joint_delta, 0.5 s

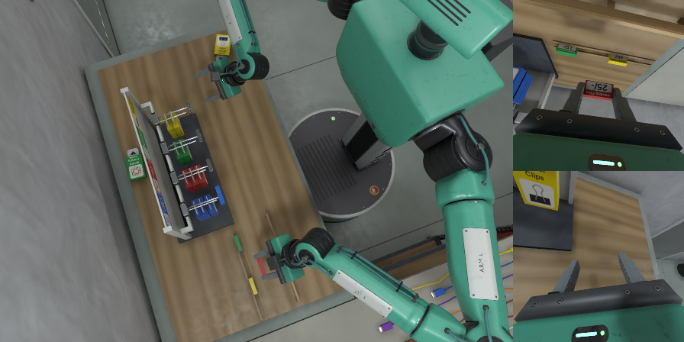R joints 84 57 -108 138 26 -97 75, 504 -294 981, 66 -35 -66, 0 -89 47, 68. L joints 107 62 -118 126 53 -59 -108, 578 275 1024, 59 -5 -80, 9 100 0, 48. Torso joints 675. Base. Camera 595 251 2051, -11 -21 -97, -90 44 1

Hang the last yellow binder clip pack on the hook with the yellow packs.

R571650502475825569070500 L525296588514564370662495 T501 B500500500
